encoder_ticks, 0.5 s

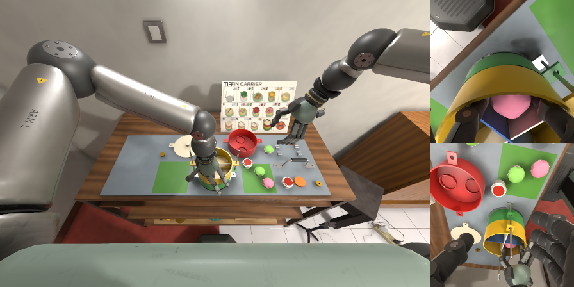R joints 125 56 -123 107 -64 32 -50, 505 -245 282, -3 38 -92, -97 -24 -7, 69, tips 0 -44 145, 23 42 147, 0 42 146, -23 43 147. L joints 104 12 -118 117 -62 -3 56, 413 30 115, 6 -1 -100, 71 70 4, 45, tips 0 45 145, 23 -92 137, 0 -18 157, -23 -92 137. Torso joints 796. Base. Head 0 52. Camera 131 -2 695, 61 0 -79, 0 -100 0
3468,2688,654,3271,1318,2417,1474,69,0,-44,145,23,42,147,0,42,146,-23,43,147,3228,2188,705,3378,1343,2018,2687,45,0,45,145,23,-92,137,0,-18,157,-23,-92,137,796,0,0,2048,2047,2639

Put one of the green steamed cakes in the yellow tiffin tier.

3468,2688,654,3271,1318,2417,1474,69,0,-44,145,23,42,147,0,42,146,-23,43,147,3236,2189,713,3384,1337,2026,2694,46,0,45,145,23,-92,137,0,-18,157,-23,-92,137,796,0,0,2048,2048,2640
